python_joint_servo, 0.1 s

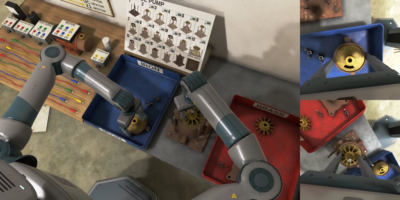R joints 96 33 -94 99 -86 88 12, 621 -153 997, 0 0 -100, -81 59 0, 66. L joints 81 28 -100 118 76 -81 10, 487 78 849, 0 0 -100, -99 -15 0, 120. Torso joints 718. Base. Camera 272 -333 1980, 28 33 -90, 57 -81 -12
right.servo_j([1.670, 0.578, -1.647, 1.727, -1.498, 1.532, 0.201])
right.gripper.move(0.066)
left.servo_j([1.419, 0.484, -1.742, 2.052, 1.334, -1.422, 0.182])
left.gripper.move(0.120)
torso.move(0.718)
base.move(0.000, 0.000, 0.000)

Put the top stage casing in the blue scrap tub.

right.servo_j([1.671, 0.576, -1.647, 1.723, -1.495, 1.536, 0.195])
left.servo_j([1.419, 0.484, -1.742, 2.053, 1.332, -1.422, 0.184])
left.gripper.move(0.110)
